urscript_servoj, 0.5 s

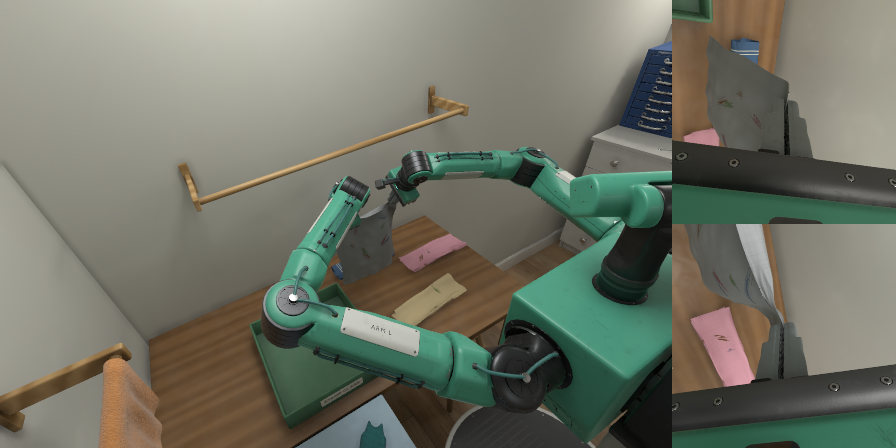R joints 101 8 -79 85 65 -94 -17, 674 66 1108, 58 1 -81, 81 0 58, 2. L joints 123 50 -108 104 83 -71 -35, 674 268 1105, 58 0 -81, 81 0 58, 2. Torso joints 549. Base. Camera -104 595 1730, 74 -30 -60, -46 -88 -13
servoj([1.7647, 0.1387, -1.3744, 1.4793, 1.1350, -1.6473, -0.2905]) # right
rq_move(250) # right
servoj([2.1432, 0.8693, -1.8806, 1.8114, 1.4518, -1.2404, -0.6087]) # left
rq_move(251) # left
set_torso([0.549])
set_base([0.000, 0.000, 0.0000])

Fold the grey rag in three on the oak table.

servoj([1.7385, 0.1501, -1.3960, 1.5261, 1.1252, -1.6394, -0.2508]) # right
rq_move(248) # right
servoj([2.1373, 0.8905, -1.9172, 1.8669, 1.4165, -1.2091, -0.5649]) # left
rq_move(248) # left
set_base([0.000, 0.000, -0.0003])
